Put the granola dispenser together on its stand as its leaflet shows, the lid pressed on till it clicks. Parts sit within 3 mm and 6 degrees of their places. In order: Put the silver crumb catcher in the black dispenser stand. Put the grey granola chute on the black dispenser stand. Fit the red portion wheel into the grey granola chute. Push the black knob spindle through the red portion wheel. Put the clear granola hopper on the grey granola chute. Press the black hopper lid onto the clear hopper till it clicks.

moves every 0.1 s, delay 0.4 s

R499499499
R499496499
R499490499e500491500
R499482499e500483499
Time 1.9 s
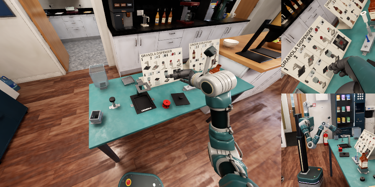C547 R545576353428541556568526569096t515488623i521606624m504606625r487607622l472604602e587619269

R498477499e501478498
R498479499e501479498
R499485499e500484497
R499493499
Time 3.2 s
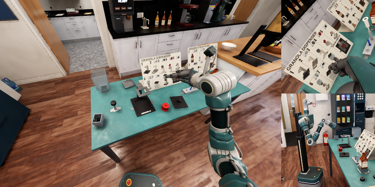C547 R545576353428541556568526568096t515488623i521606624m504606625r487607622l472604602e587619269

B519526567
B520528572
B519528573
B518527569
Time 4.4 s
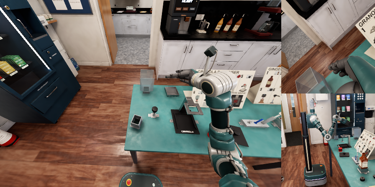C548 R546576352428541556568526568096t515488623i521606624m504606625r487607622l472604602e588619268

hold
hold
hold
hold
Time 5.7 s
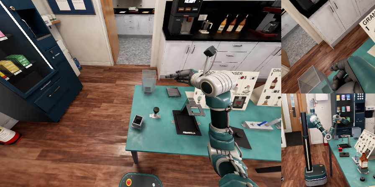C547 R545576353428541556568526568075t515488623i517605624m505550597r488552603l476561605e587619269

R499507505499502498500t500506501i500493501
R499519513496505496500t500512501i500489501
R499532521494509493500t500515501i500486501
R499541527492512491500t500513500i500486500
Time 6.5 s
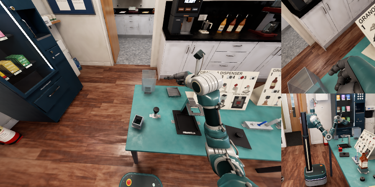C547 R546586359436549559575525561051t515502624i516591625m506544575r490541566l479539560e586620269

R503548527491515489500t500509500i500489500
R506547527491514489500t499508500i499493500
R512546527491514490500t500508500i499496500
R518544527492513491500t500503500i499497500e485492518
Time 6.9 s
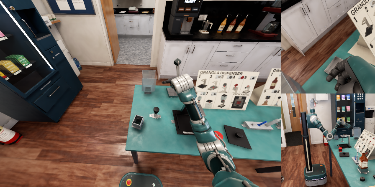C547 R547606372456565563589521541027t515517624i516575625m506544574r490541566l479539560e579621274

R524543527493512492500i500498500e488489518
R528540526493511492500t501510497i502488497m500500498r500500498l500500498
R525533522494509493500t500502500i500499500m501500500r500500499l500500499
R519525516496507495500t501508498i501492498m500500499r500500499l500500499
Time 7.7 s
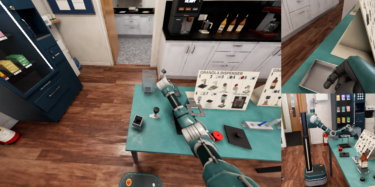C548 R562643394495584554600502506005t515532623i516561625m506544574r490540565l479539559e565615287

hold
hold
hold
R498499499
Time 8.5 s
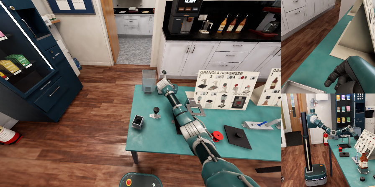C548 R565645395498585553600500504009t515529624i515564625m506544575r490540566l478539560e564614289

R504508506501500499500
R507512510502499498500
R508515512502498498500
R508516512
R506516509501498499500
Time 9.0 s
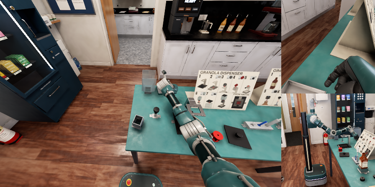C547 R565646397498585553600500504009t515529624i515564625m506544575r490540566l478539560e563614289

R503515505
R500514501
R499510500
R500507499
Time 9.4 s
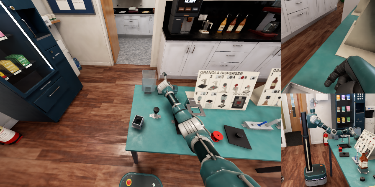C548 R569653402499584555600498505009t515529624i515564625m506544575r490540566l478539560e561612291

hold
hold
R499499499
R499499499
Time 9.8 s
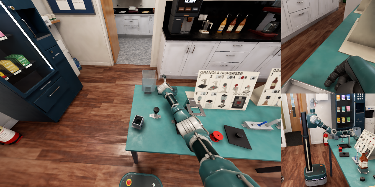C548 R569658403498583555600497507009t515529624i515564625m506544575r490540566l478539560e560611292

Rt500502500i500499500
Rt500505500i500497500
hold
Rt500504500i500496500
Rt500503500i500496500
Rt500503500i500496500
Rt500503500i501496500
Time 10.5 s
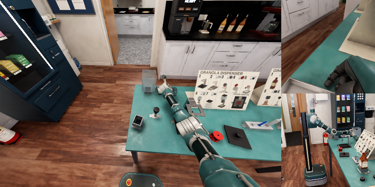C548 R569659403499583555600497507007t515531624i516563625m506544575r490540566l478539560e559611293

Rt500504500i501496500
Rt500504500i501496500
Rt500504500i500496500
Rt500499500i500496500
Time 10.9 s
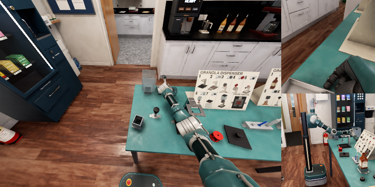C548 R569659403499583555600497507000t515536624i516558625m506544575r490540566l478539560e559611293

Rt501506498i501494498m500500499r500500499l501500499
Rt501514495i502487494m500500497r500500497l501500497
Rt502521491i503482491
Rt502520492i503483492m500500497r500500497l501500497
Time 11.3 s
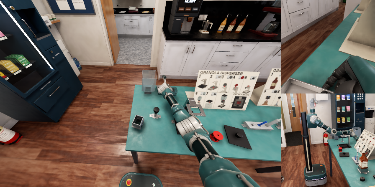C548 R569659403499583555600497507000t515539625i517555626m506544575r490540566l478539560e559611293

Ri503482492m500500497r500500497l501500497
Rt500518493m500500497
Rm500500497r500500497l500500498
R499498498t505517493m500500497r500500497l500500498
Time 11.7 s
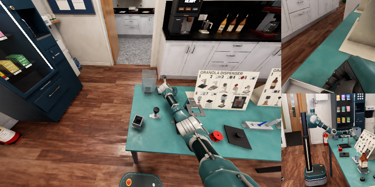C548 R569659403499583555600497507000t515540624i517553625m506544572r490540564l479539558e559611293

hold
Rm500500497r500501498l500501498
hold
Rm500500497r499501498
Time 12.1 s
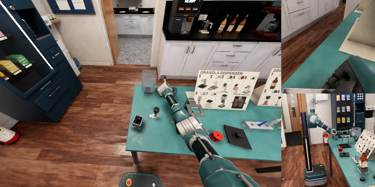C548 R569659403498583555600497507000t513541624i516553625m506544569r490540560l479539555e559611293

R499499495
R498499488500501500500m500501498r500501499l500501499
R498499480500502500500
R497499474501503499500e513515483
R496499470500503499500r499502499l500501500
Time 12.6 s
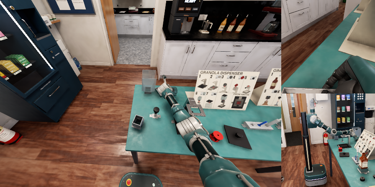C548 R569658403498583555600497507000t514541624i516553625m507544564r490541557l479540552e559611292

R496499469500503500500
R496499470500503500500
R496500470500503500500
R496500473500503500500
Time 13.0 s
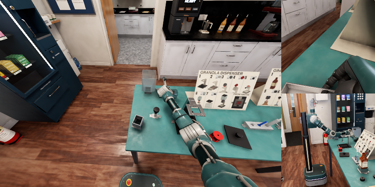C548 R569658394501583556600497504000t515541624i516553625m507545563r490542556l478541551e563616287

R497499478
R498499486500501500500
hold
hold
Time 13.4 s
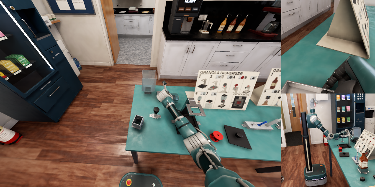C547 R567658382503583555600497499000t515541624i516553625m507545563r489543556l478542551e568623278

hold
hold
hold
hold
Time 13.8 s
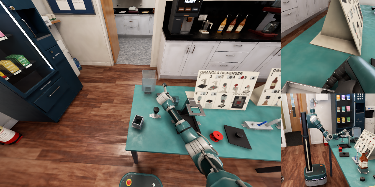C547 R567658377504583555600497498000t515541624i516553625m507545563r489543556l478542551e569626274

R499500499
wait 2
R499499500
hold
Rt503513495i503486494
R499499499t501505498i501495498
Rt500499500i500501500
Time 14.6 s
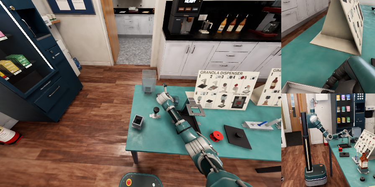C547 R567658377504583555600497498000t515541624i516553625m507545563r489543556l478542551e569626274

Rt500499500i499501500
Rt500498500i499502500
Rt500498500i499502500
Rt500494500i499506500m500500502r500499501l500499501
Rt500492500i499508500l500500503
Rt500493500m500499507r500498506l501498505
Rm500497506r500499504l501499503
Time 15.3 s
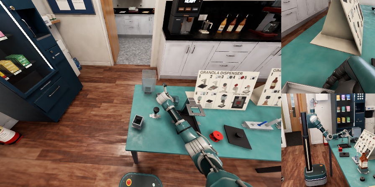C547 R567658378504583555600497498000t515539624i516556625m507545563r489543556l478542551e569625274

Rm500499506r500498507l501498505
Rm500500505
R499498499t500499501r500499504
R499493499l500500501
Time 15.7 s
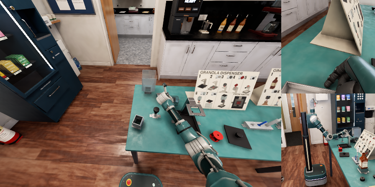C547 R567658378504583555600497498008t515531624i515563625m507544568r490541560l478540555e569625274

R499486499
R497478500500500499500e504494506
R491475500499499498500
R474479503498498494500
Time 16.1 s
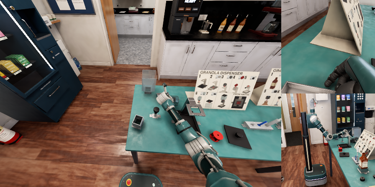C547 R567658378504583555600497498009t515530624i515564625m507543573r490540565l479539559e569625274

R457487505496496490500
R447492507495495487500
R447495507495495486500e466490522
R456497505496496489500
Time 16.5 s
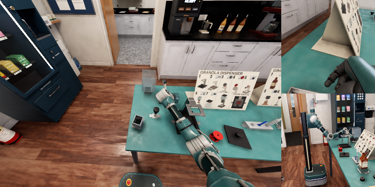C547 R565650378505584555600495499009t515529625i515564625m507543574r490540565l478539559e570624276

R469497504497497492500
R483498501498498496500
hold
hold
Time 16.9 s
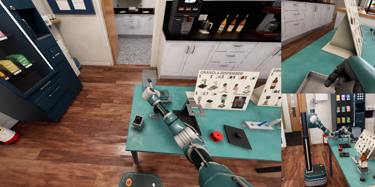C547 R545647380516585550597478506009t515529625i515564625m507543574r490540565l478539559e558621284

hold
hold
R499506500
R500512501500499500500
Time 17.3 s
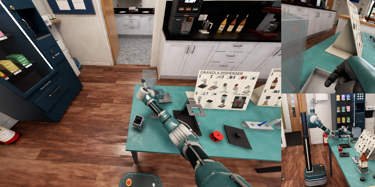C547 R539647381520585548596473509009t515529625i515564625m507543574r490540565l478539559e552619287

R500517501
R500517501
R500517500
R500515500
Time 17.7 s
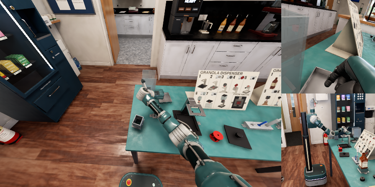C547 R539648381519585548596473509009t515529625i515564625m507543574r490540565l478539559e552619287

R500511499
R499507500
hold
hold
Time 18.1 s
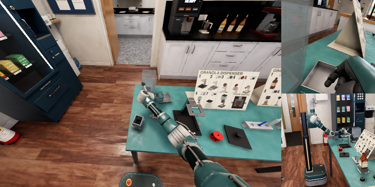C547 R540655382519585548596473510009t515529625i515564625m507543574r490540565l478539559e550620286

hold
hold
Rt500504500i500497500
Rt500507500i500495500
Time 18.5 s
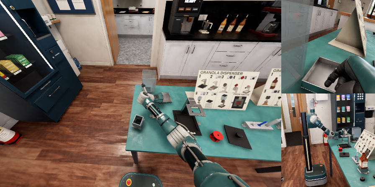C547 R540658382519585548596473510009t515529625i515564625m507543574r490540565l478539559e549621285

Ri500495500
Rt501506500i501494500
Rt501506500i501494500
Rt500506500i501494500
Rt500506500i501494500
Rt500507498i501494498
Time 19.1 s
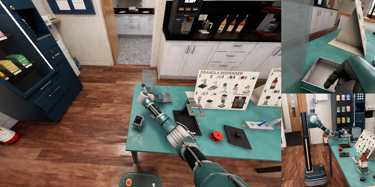C547 R540658382519585548596473510002t515535625i515560626m507543574r490540565l478539559e549621285

Rt502517493i503484493m500500498r500501498l501500498
Rt503526487i505476487m500500497r500500497
Rt503527486i505474486m500500497l501501497
R499498499t503526487i505473486m500500497r500500497
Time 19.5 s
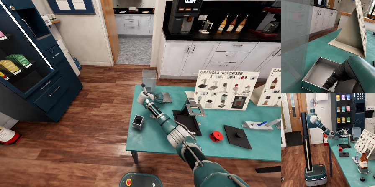C547 R540658382519585548596473510000t515539626i516555626m507543574r490540565l478539559e549621285

R499491499t503526488m500500497r500500497l501501498
R501483498500499500500m500500497l500500498
R509478497500495500500m500500497r500501497l500500498e521499498
R518478496500490499500e535501492
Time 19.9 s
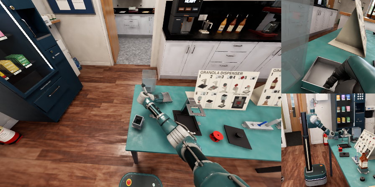C548 R540658382519586548596473510000t515542624i516554625m507543571r490540563l479539557e549621285

R527483493501486499500m500500497r500501497l500501498e545503484
R529487489501483500500
R524483482501482500500
R515473477501482499500m500501498r500501499l500501498
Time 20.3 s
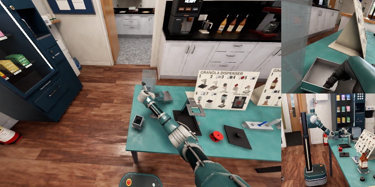C548 R541653382517586549596474512000t515542624i516554625m507544567r490540560l479540554e553621285

R507464471501482499500
R502459468500483499500e543489478
R499458467500484500500r500501499e539485480
R498458467500485500500e536483481
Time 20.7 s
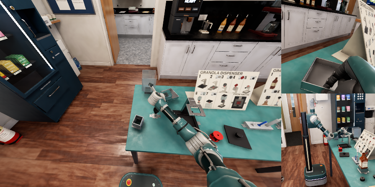C548 R551646378506585552590473533000t515542624i516554625m507544565r490541557l478541552e572622276

R500459465500484500500e536482479
R502461463501484499500e538478476
R506463461501483499500
R508466460500482500500
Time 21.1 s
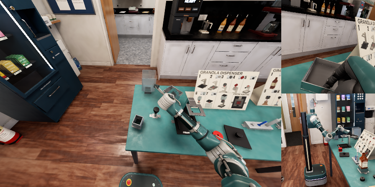C547 R553631366494585553579472554000t515542624i516554625m507545563r490542556l478542551e590618267

R511469460500482500500
R513473462501482500500
R511479468501485500500
R508485477500489500500
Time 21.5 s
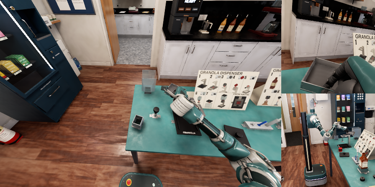C547 R553615351483584551565471570000t515542624i516554625m507545563r490543556l478542551e605610257

R503491488500494500500
hold
hold
hold
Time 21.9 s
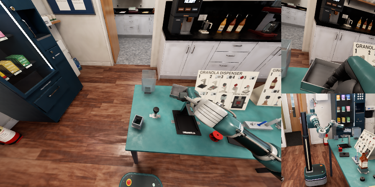C547 R558605335472584546546470584000t515542624i516554625m507545563r490543556l478542551e621590239

B499500499
B492499497
B479497493
B464494489
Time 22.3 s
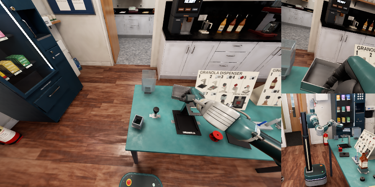C547 R559603332469584544541470586000t515542624i516554625m507545563r490543556l478542551e624583235

B451493485
Rt504525488 B443492482
B439492480
B441491481
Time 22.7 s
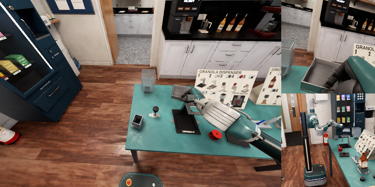C548 R559603332469585544541470586000t515542624i516554625m507545563r490543556l478542551e625582233

B446492483
B456494486
B468496490
B484498495
